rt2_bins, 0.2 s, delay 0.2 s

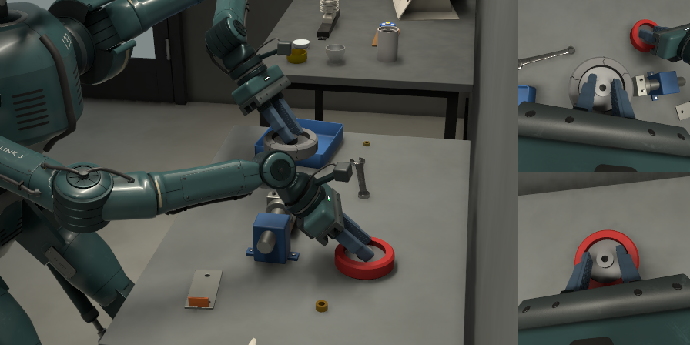R 686 71 37, 64 31 -70, 43 -90 0, 38. L 492 206 152, 63 -4 -77, -7 -100 0, 23. Base. Camera 1096 -1073 804, -41 79 -46, 89 45 -3

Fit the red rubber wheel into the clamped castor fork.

0 128 128 128 128 128 128 255 115 162 124 128 129 140 255 128 128 128
